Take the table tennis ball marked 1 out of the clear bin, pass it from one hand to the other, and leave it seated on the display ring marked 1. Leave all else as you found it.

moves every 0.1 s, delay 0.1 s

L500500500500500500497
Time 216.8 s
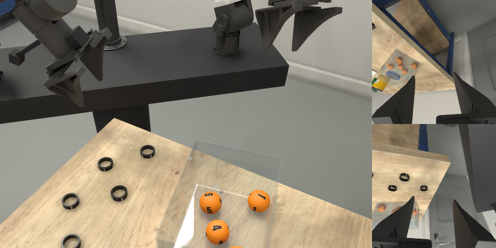C542 R453612398558582495535481592075 L547597410500588452585525546075

L501494496501501499500
L504485489503503497497
L506474480505506493500
L506466471508509490497
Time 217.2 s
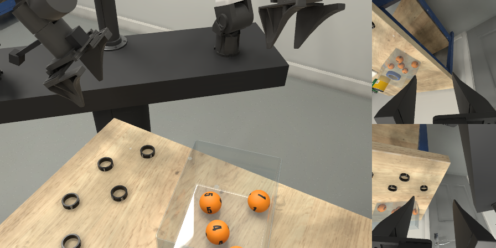C542 R453612398558582495535481592075 L548594407501589454587522544069

L505462464510512488500
L504464459510513487497
L502471457510514486500
L499481456509514486497
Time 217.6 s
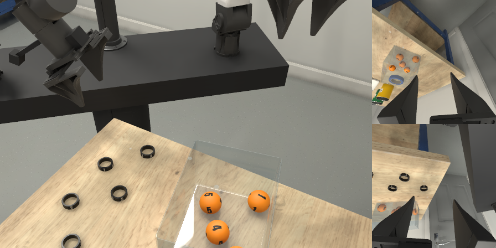C542 R453612398558582495535481592075 L550579391510593464596501529063

L494493455508514485500
L488504455508514485497
L483516455507513485500
L478526455506513485497
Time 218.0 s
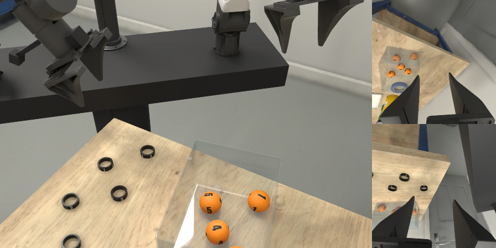C542 R453612398558582495535481592075 L547578377520593470598483513057

L475534457505514485500
L474540460504514485497
L473542465504512486500
L471543470503511487497
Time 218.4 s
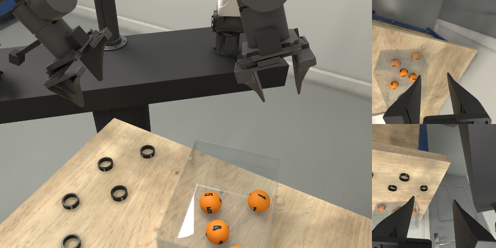C542 R453612398558582495535481592075 L538591361533590472593464494051

L472541474503510488500
L476536476502510489500
L482529481502508492500
L487521485501505494500
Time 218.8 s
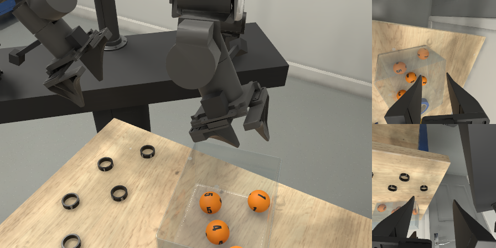C542 R453612398558582495535481592075 L528605352542586470586452482048

L492513491500503496500
L497506495
hold
hold
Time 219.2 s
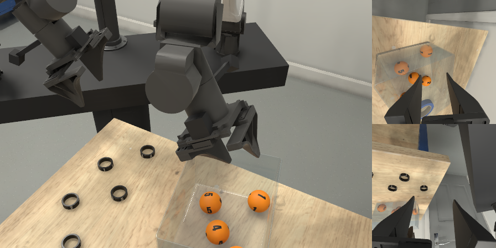C542 R453612398558582495535481592075 L525610349544584469583448479048

L501502499501500500500
L505509497503500501500
L508518496506499503500
L512528496509498505500
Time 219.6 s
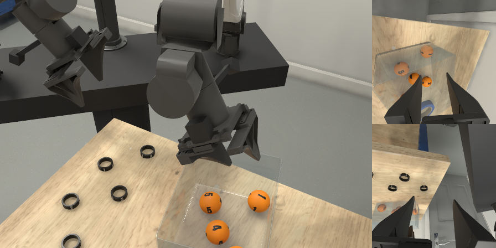C542 R453612398558582495535481592075 L526612348544585471583450478048

L514534496512497506500
L513537498512497506500
L510536500511498505500
L507530501508499504500
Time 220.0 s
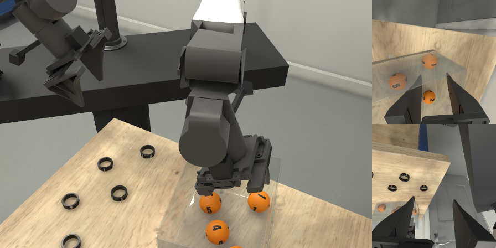C542 R453612398558582495535481592075 L531625347538591486588460475048

L505522501506499502500
L502512501
L500506500502500501500
hold
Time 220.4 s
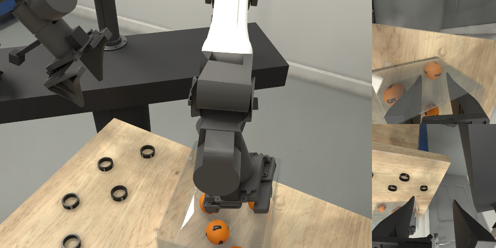C542 R453612398558582495535481592075 L532631347537593491589462474048

hold
L500506501502501501500
L501510502503500501500
L502512503504500501500
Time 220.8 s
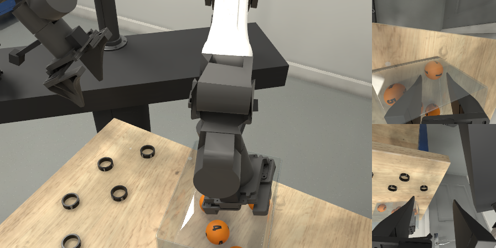C542 R453612398558582495535481592075 L532632347536593492589463474048

L502512504504500502497
L501513504
L501512503503501502497
L501509502
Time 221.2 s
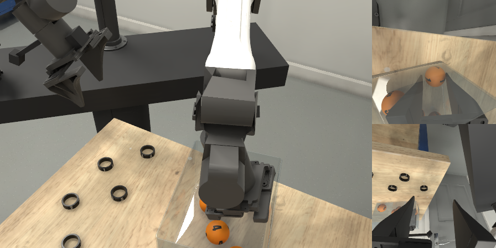C542 R453612398558582495535481592075 L533636348534594496590466473042

L500505501502500501497
L500502500501500500500
L500502500500500500497
L500501501500500500500
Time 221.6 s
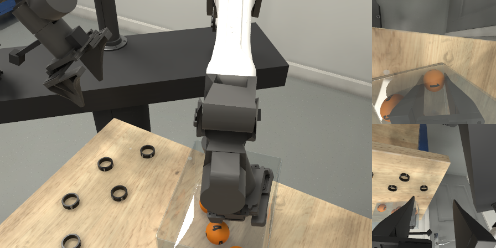C542 R453612398558582495535481592075 L533637348534594497590467472039

hold
L501500500500500500497
hold
L500500500
hold
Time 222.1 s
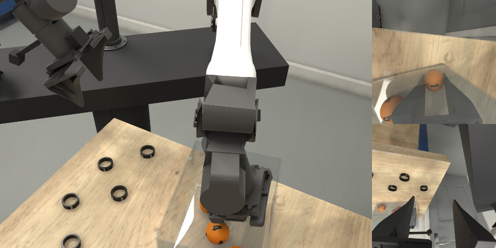C542 R453612398558582495535481592075 L533638349534594497590467472035

L500498500
L498489498498500499500
L496478496494500498500
L494462495490501497500
L492450496487502496500
L490443498486502495500
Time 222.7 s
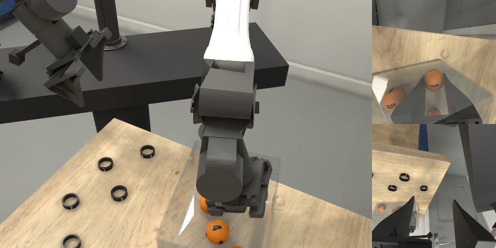C542 R453612398558582495535481592075 L531631347536593491589463473035

L489442501485503495500
L485449503484504498500
L481460505484506503500
L478474505484507508500
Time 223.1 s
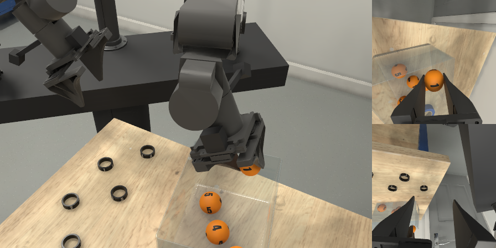C542 R453612398558582495535481592075 L527610347539588472586454477035

L477485505486508511500
L477492504487509513500
R500500499501500500497 L477494503487510513500
R503498495503501499500 L478496504487510514500
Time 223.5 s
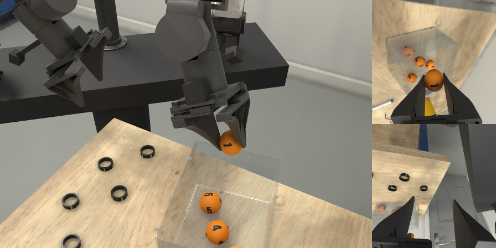C542 R453612398558582495535481592075 L519603349524584452589461477035

R506495490507501497497 L478497504487510514500
R509491483511502494500 L478497504487510514500
R510488478515503493497 L479496504487510513500
R511486474517504492500 L479496503487510513500
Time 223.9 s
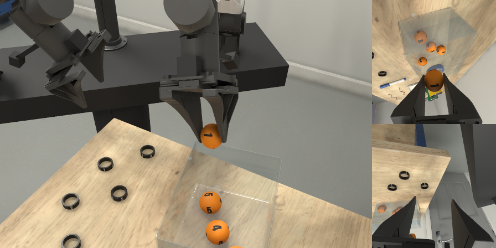C542 R455610394561580500536473589069 L511602350502577437592474471035

R510485473518504492497 L480497503487510514500
R510485474519504491500 L479496502486510514500
R511485475519504491497 L478495503486510514500
R512484475519504491500 L478495503487509514500
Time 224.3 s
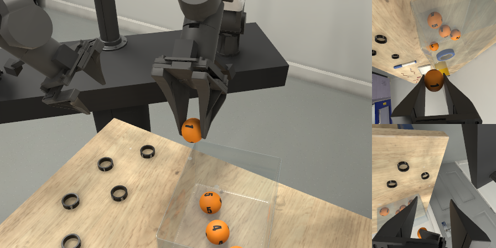C542 R459604383570569515536447577060 L502601352478562425591486462035

R513483475519504491497 L479496504487509514500
R513485475519504492500 L479496504487509514500
R513486474519504492497 L479495504487509514500
R513486473519504491500 L479494504487509515500
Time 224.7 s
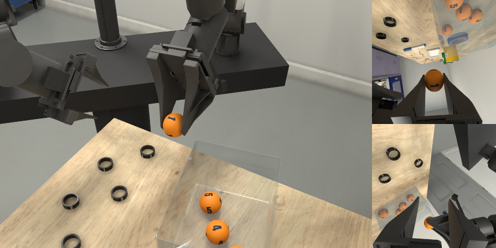C542 R464599374578558525533429563057 L495600353461546420589494454035

R513485473519504491497 L480493504487509515500
R512485472519504492500 L480494505486509514500
R511485472519504492500 L480495506487509514500
R510486475518504492500 L481496506488508513500
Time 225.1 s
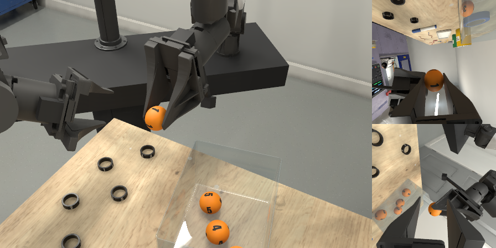C542 R468594364585542532527414543051 L487598354445523419583501444035

R509488479515503493500 L483496505490508511500
R507490485511502495500 L487498504493506508500
R505493490507501497500 L491499504495504506500
R503496495504501498500 L495499503
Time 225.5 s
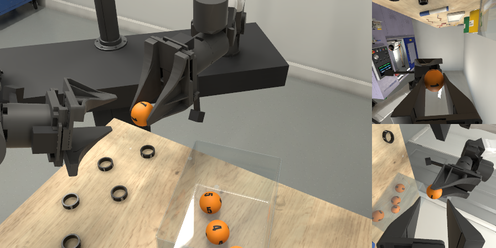C542 R472589356589528535521405524051 L481597356436505423577505436035

R501498497
hold
R500499500501500499500
R500499500
